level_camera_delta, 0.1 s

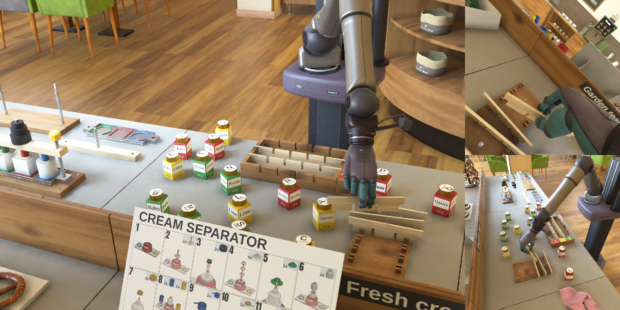R 286 760 1131, 1 100 -1, -16 -1 -99, 1, tips 15 37 124, 24 52 125, 6 53 125, -10 41 57, -22 41 52. Base. Camera 881, -2 48 88, 100 5 0

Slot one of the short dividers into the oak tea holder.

R492492551500476499499t501510497i499494498m500496498r500501499l500501499 B500500500
